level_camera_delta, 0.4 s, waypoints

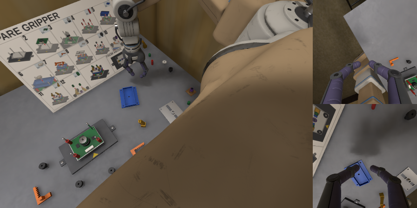R -88 528 463, 1 100 -1, 96 -1 -29, 25, tips 0 -21 146, 0 20 146. L -463 402 -224, 0 100 0, -22 0 97, 18, tips 0 18 146, 0 -17 146. Base. Head -54 60. Camera 619, 0 87 50, 100 0 0

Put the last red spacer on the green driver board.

R566528652502496501499t500501500i500500500 L500500501500500500500t500499500i500500500 B500500500 E501500
